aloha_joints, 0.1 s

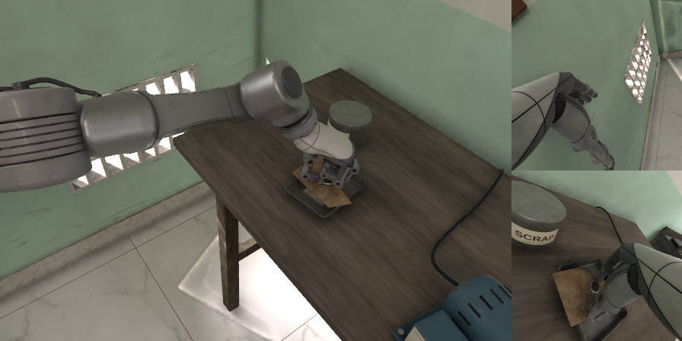R joints 58 75 -90 39 79 -54 80, 551 -906 25, 0 0 -100, 2 -100 0, 11, tips 17 33 122, 18 72 124, 7 48 70, -11 46 62. L joints 39 -6 -39 109 -8 -116 47, 570 -54 79, 0 0 -100, -100 0 0, 104, tips 9 10 133, 25 -112 135, 6 -113 135, -11 -113 131. Torso joints 585. Camera -2 -846 600, 69 9 -72, 16 -99 2
[0.688, -0.108, -0.674, 1.898, -0.134, -2.016, 0.815, 1.00, 0.009, 0.010, 0.133, 0.025, -0.112, 0.135, 0.006, -0.113, 0.135, -0.011, -0.113, 0.131, 1.014, 1.313, -1.577, 0.687, 1.375, -0.934, 1.393, 0.10, 0.017, 0.033, 0.122, 0.018, 0.072, 0.124, 0.007, 0.048, 0.070, -0.011, 0.046, 0.062, 0.585]

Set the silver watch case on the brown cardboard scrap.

[0.688, -0.108, -0.674, 1.898, -0.134, -2.016, 0.815, 1.00, 0.009, 0.010, 0.133, 0.025, -0.112, 0.135, 0.006, -0.113, 0.135, -0.011, -0.113, 0.131, 1.013, 1.323, -1.579, 0.707, 1.369, -0.935, 1.406, 0.00, 0.017, 0.037, 0.121, 0.019, 0.068, 0.122, 0.007, 0.048, 0.070, -0.011, 0.046, 0.062, 0.585]
